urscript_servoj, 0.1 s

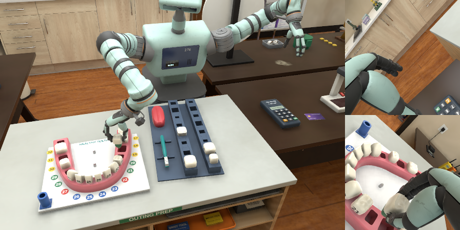R joints 126 54 -125 64 -118 119 -90, 619 -364 131, 0 0 -100, -30 -95 0, 26, tips 12 19 104, 17 57 106, 4 58 105. L joints 100 124 -55 116 135 -92 51, 417 414 293, 0 0 -100, -100 0 0, 81, tips 13 10 103, 18 -89 104, 3 -90 105. Torso joints 149. Base. Camera 1347 -363 733, -79 21 -58, 26 97 0
servoj([2.2014, 0.9353, -2.1903, 1.1182, -2.0536, 2.0794, -1.5735]) # right
rq_move(173) # right
set_thumb([0.012, 0.019, 0.104]) # right
set_index([0.017, 0.057, 0.106]) # right
set_middle([0.004, 0.058, 0.105]) # right
servoj([1.7507, 2.1624, -0.9655, 2.0266, 2.3603, -1.6066, 0.8928]) # left
rq_move(0) # left
set_thumb([0.013, 0.010, 0.103]) # left
set_index([0.018, -0.089, 0.104]) # left
set_middle([0.003, -0.090, 0.105]) # left
set_torso([0.149])
set_base([0.000, 0.000, 0.0000])

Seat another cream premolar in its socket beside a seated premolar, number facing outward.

servoj([2.1861, 0.9398, -2.1800, 1.1328, -2.0586, 2.0543, -1.5494]) # right
rq_move(219) # right
set_thumb([0.015, 0.041, 0.098]) # right
set_index([0.017, 0.041, 0.101]) # right
set_middle([0.004, 0.051, 0.103]) # right
set_base([0.000, 0.000, -0.0002])
